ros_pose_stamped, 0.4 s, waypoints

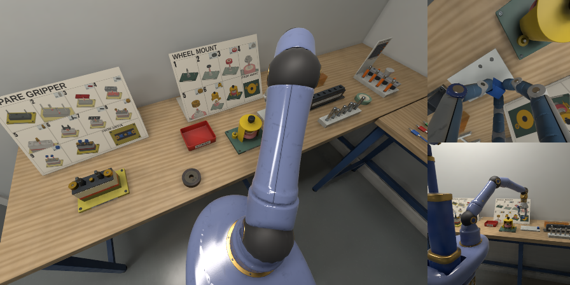R 547 -265 122, 0 -1 -100, 77 63 0, 19, tips 0 -18 146, 14 8 146, -16 9 147. Base. Head -14 54. Camera 11 133 666, 57 -14 -81, -24 -97 0
pose: {position: {x: 0.5472, y: -0.2650, z: 0.1220}, orientation: {x: 0.428, y: 0.904, z: -0.003, w: 0.003}}
gripper: {position: 0.0188}
thumb: {thumb_x: 0.0000, thumb_y: -0.0177, thumb_z: 0.1458}
index: {index_x: 0.0144, index_y: 0.0076, index_z: 0.1461}
middle: {middle_x: -0.0160, middle_y: 0.0089, middle_z: 0.1468}
base: {forward: 0.0000, left: 0.0000, turn_left: 0.000}
head: {pan: -0.246, tilt: 0.943}

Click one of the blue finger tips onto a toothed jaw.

pose: {position: {x: 0.5352, y: -0.1133, z: 0.1538}, orientation: {x: 0.609, y: 0.793, z: 0.000, w: -0.003}}
gripper: {position: 0.0043}
thumb: {thumb_x: 0.0000, thumb_y: -0.0099, thumb_z: 0.1429}
index: {index_x: 0.0044, index_y: 0.0036, index_z: 0.1411}
middle: {middle_x: -0.0043, middle_y: 0.0025, middle_z: 0.1412}
base: {forward: 0.0000, left: -0.0001, turn_left: 0.000}
